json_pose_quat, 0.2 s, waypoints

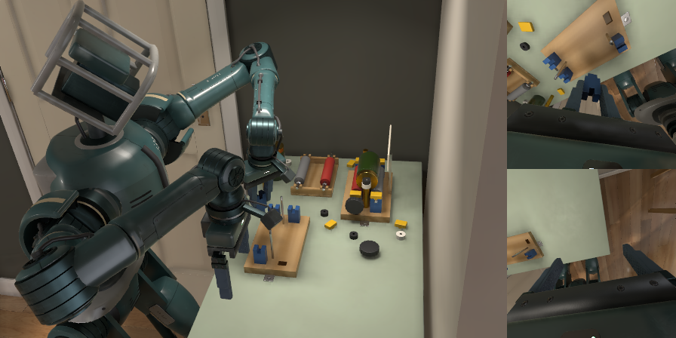R 363 -201 271, 0 -1 -100, 0 -100 1, 110. L 313 172 158, -15 15 -98, -72 -70 0, 29. Base. Camera 635 -919 957, -25 81 -53, 97 23 -9
{"right": {"position": [0.363, -0.201, 0.271], "rotation": [0.004, 1.000, 0.000, 0.000], "gripper": 0.110}, "left": {"position": [0.313, 0.172, 0.158], "rotation": [0.040, -0.916, 0.388, 0.096], "gripper": 0.029}, "base": [0.000, 0.000, 0.000]}

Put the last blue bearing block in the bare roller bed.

{"left": {"position": [0.335, 0.143, 0.178], "rotation": [0.049, -0.853, 0.512, 0.092], "gripper": 0.000}}
